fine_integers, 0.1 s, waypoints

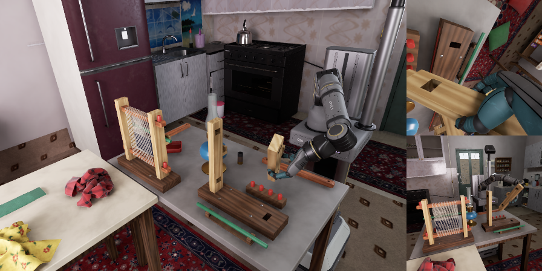R 599 53 1023, -14 -94 -32, 80 9 -60, 44, tips 13 10 104, 17 66 105, 3 67 105. Base. Camera 1288 391 1532, -64 -61 -47, -67 74 -4
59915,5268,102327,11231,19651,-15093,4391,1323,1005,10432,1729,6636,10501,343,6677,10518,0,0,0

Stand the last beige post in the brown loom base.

62060,6027,102539,14000,18159,-12187,2984,1478,4039,9640,1685,4521,10006,368,5478,10212,40,80,-10
